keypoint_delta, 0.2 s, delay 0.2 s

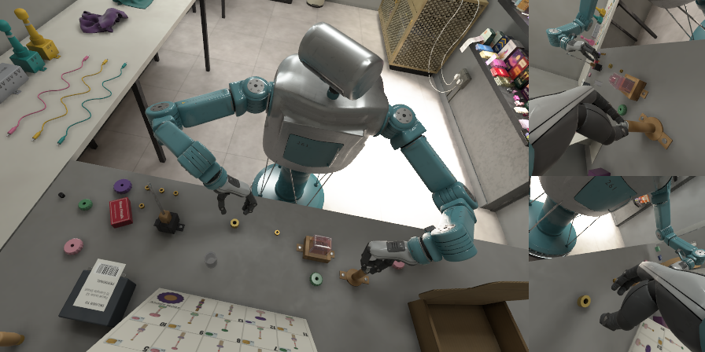R -16 695 347, -4 95 -31, 98 9 18, 48, tips 15 16 124, 24 78 125, 6 79 125. L 366 704 189, -11 94 -31, 95 0 -32, 0, tips 16 -36 124, 16 -57 126, 6 -44 67. Base. Camera 806, 9 82 56, 99 -10 0

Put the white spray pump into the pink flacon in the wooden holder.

R500500500496500499505500501t500500500i500499500m500499500 L501498500504499498496499501t501485495i502516493m500499496 B500500500
